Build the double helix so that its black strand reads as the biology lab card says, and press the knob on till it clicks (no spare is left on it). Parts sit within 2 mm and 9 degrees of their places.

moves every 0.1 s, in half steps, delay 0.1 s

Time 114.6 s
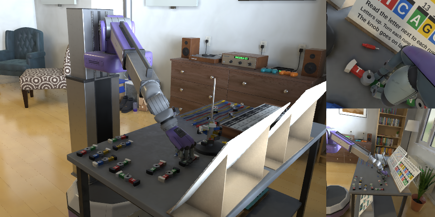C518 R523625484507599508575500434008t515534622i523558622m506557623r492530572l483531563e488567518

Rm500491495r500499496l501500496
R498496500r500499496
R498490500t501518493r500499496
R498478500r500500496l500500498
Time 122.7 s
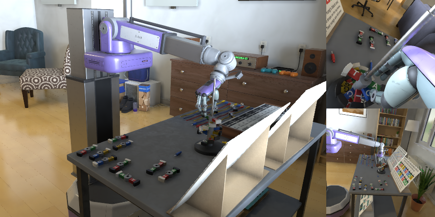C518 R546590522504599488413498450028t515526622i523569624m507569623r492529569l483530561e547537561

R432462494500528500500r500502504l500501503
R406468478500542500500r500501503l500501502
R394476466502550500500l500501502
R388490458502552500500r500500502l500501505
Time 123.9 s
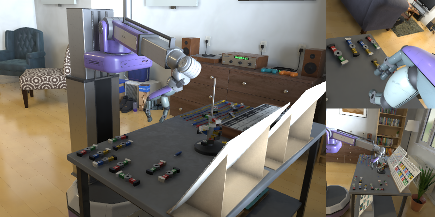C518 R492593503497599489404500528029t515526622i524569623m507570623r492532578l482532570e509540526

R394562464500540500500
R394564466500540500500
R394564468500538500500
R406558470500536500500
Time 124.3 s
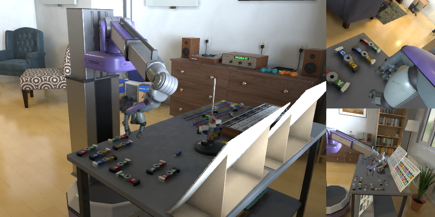C518 R471605495494599491415500552029t515526622i524569623m507570623r492532578l482532570e491550511

R420548474500532500500
R442536482500524500500
R460524488500516500500
R480510494500508500500
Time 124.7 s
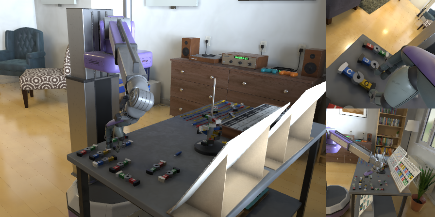C518 R455616490493599493428500570029t515526622i524569623m507570623r492532578l482532570e475560500

hold
hold
hold
hold
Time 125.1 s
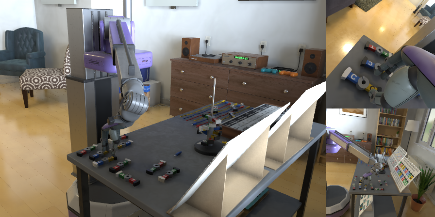C518 R452617489493599493431500572029t515526622i524569623m507570623r492532578l482532570e473561498

hold
R502498502
hold
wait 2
R500520496498502500500t500502500i500496500m500497500
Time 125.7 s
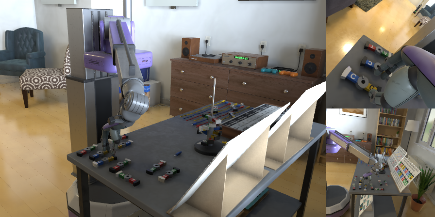C518 R453617489493599493431500572029t515526622i524569623m507570623r492532578l482532570e473561498

R502540494498504500500t500505500i500493500m500494500
R502542494t500505500i500493499m500494500
R500526498t500505500i500493499m500494500
R498510500t500504500m500494500
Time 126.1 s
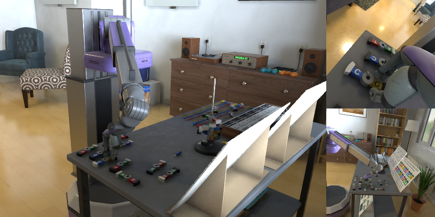C518 R453623488492599493432500573019t515530622i524563623m507564623r492532578l482532570e473566497

Rt500504500m500494500
R500500502t499500500i500497500m500494500
Rt500502499i500499500m500498499
Rt501509497i499496499m499496498r500499498l501500499
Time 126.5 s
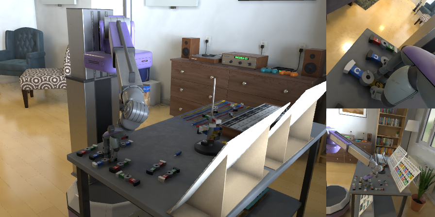C518 R453624488492599493432500573012t515532622i524559622m507559624r492532578l482532570e473567497

Rt502517494i498494498m499494496r500499496l501499496
Rt502519493i498491498m499492496l502499496
Rm499492496r500499496l502499496
Rr500499496l502500496
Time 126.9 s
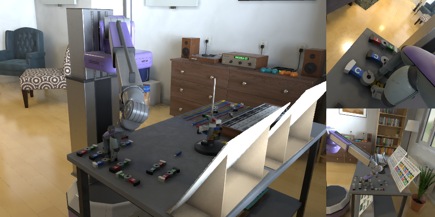C518 R453625488492599493432500573008t515534622i523558622m506558623r492531575l483531567e473567497

Rr500499496l501499496
Rr500499496l501499496
Rr500499496l500499496
Rr500499496
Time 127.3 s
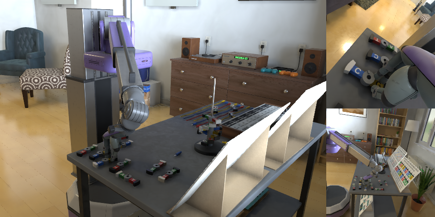C518 R453625488492599493432500573008t515534622i523557622m506558623r492529571l484530562e473567497

R500496500r500499496
R500490500r500499496l500501499
R500478500
R500462502
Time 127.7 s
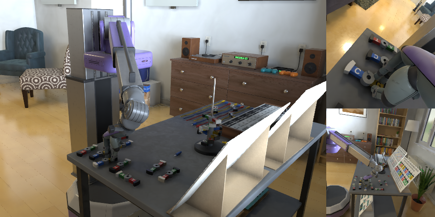C518 R453624488492599493432500573008t515534622i523557622m506557622r492528567l483530558e473567497

R512448506500490500500r500500497l501501499
R536440512500474500500
R562434520500458502500
R580422524500446502500
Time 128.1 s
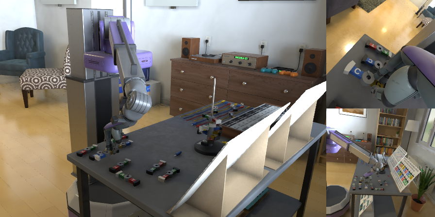C518 R456615489493599492427500568008t515534622i523557622m506557622r492528565l483531557e476559500

R588418526500442502500
R592416528500440502500
R594416530500442500500
R596414528500442500500
